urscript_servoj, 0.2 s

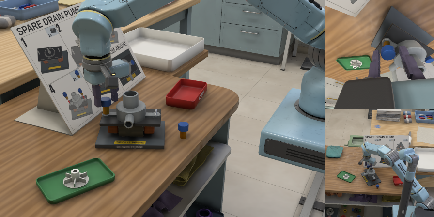R joints -50 50 -13 67 -10 74 37, 522 445 106, 1 0 -100, -35 -94 0, 37. Torso joints 507. Camera -48 1151 547, 43 -78 -46, -87 -49 1
servoj([-0.8802, 0.8772, -0.2237, 1.1749, -0.1779, 1.3001, 0.6458])
rq_move(124)
set_torso([0.507])

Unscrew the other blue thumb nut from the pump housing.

servoj([-0.9295, 0.8937, -0.3446, 1.1684, -0.0865, 1.3162, 1.0343])
